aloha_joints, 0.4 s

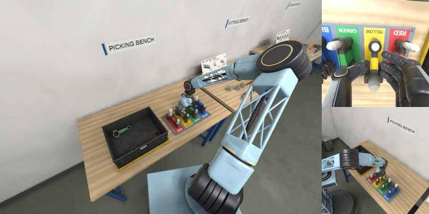R joints 50 49 51 113 -50 45 -82, 653 -106 891, 0 5 -100, -38 92 5, 29, tips 0 -27 176, 30 25 178, 0 25 178, -30 25 178. Torso joints 519. Base. Camera 20 191 1670, 67 -10 -74, -15 -99 0
[0.877, 0.854, 0.896, 1.964, -0.878, 0.788, -1.439, 0.19, 0.000, -0.027, 0.176, 0.030, 0.025, 0.178, 0.000, 0.025, 0.178, -0.030, 0.025, 0.178, 0.519, 0.000, 0.000, 0.000]

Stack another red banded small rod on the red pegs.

[0.936, 0.750, 1.006, 1.975, -0.771, 0.871, -1.422, 0.24, 0.000, -0.032, 0.176, 0.030, 0.030, 0.178, 0.000, 0.030, 0.178, -0.030, 0.030, 0.178, 0.519, 0.000, 0.000, 0.000]
